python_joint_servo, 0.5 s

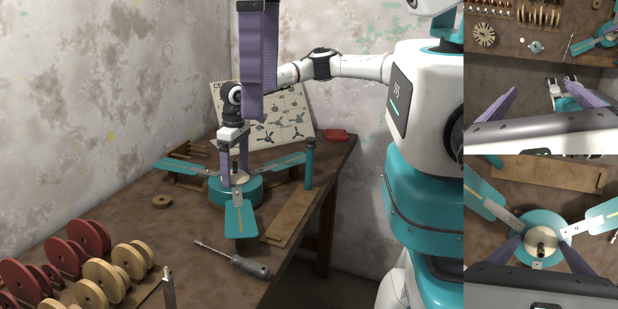R joints 83 45 -94 84 -94 81 54, 523 -276 86, 0 0 -100, 26 97 0, 106. L joints -18 140 53 91 -40 106 -139, 363 252 493, 0 0 -100, 0 -100 0, 128. Torso joints 377. Base. Camera 289 736 626, 21 -89 -41, -97 -22 -3
right.servo_j([1.454, 0.789, -1.639, 1.466, -1.640, 1.413, 0.948])
right.gripper.move(0.106)
left.servo_j([-0.320, 2.445, 0.925, 1.596, -0.698, 1.853, -2.428])
left.gripper.move(0.128)
torso.move(0.377)
base.move(0.000, 0.000, 0.000)

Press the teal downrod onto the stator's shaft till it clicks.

right.servo_j([1.571, 0.833, -1.580, 1.534, -1.573, 1.561, 0.965])
